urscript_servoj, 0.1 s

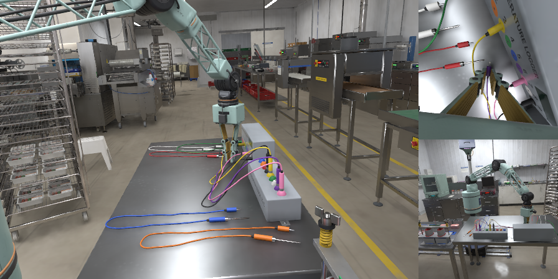R joints 44 72 64 0 44 -9, 746 -687 25, 0 0 -100, -57 -82 0, 12. Torso joints 341. Base. Camera -520 -578 473, 96 -1 -27, -3 -100 -6
servoj([0.7643, 1.2559, 1.1114, -0.0037, 0.7757, -0.1503])
rq_move(237)
set_torso([0.341])
set_base([0.000, 0.000, 0.0000])

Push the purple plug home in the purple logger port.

servoj([0.7640, 1.2389, 1.1284, -0.0037, 0.7750, -0.1326])
rq_move(255)
